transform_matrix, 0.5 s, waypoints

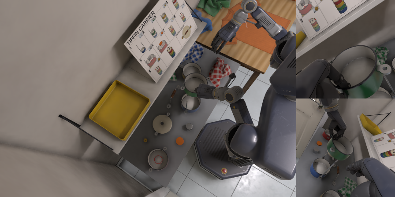R 364 -291 373, 4 13 -99, 26 96 14, 96, tips 15 -12 123, 21 106 124, 4 106 125, -13 107 122, -28 104 102. L 338 -14 298, 18 -4 -98, -97 -16 -17, 0, tips 5 -42 122, 22 -45 124, 6 -55 125, -10 -43 56, -22 -41 51. Base. Camera 207 446 1484, 29 -21 -93, -82 -55 -13
right matrix: -0.965 0.258 0.035 0.364 0.261 0.956 0.131 -0.291 0.000 0.136 -0.991 0.373; gripper: 0.096; thumb: 0.015 -0.012 0.123; index: 0.021 0.106 0.124; middle: 0.004 0.106 0.125; ring: -0.013 0.107 0.122; little: -0.028 0.104 0.102
left matrix: 0.154 -0.972 0.175 0.338 -0.986 -0.164 -0.044 -0.014 0.071 -0.166 -0.984 0.298; gripper: 0.000; thumb: 0.005 -0.042 0.122; index: 0.022 -0.045 0.124; middle: 0.006 -0.055 0.125; ring: -0.010 -0.043 0.056; little: -0.022 -0.041 0.051
base: 0.000 0.000 0.000

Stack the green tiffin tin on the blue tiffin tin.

left matrix: 0.162 -0.971 0.176 0.338 -0.984 -0.172 -0.043 -0.015 0.072 -0.167 -0.983 0.279; thumb: 0.029 -0.082 0.096; index: 0.018 -0.031 0.117; middle: 0.004 -0.027 0.106; ring: -0.010 -0.042 0.056; little: -0.021 -0.041 0.051
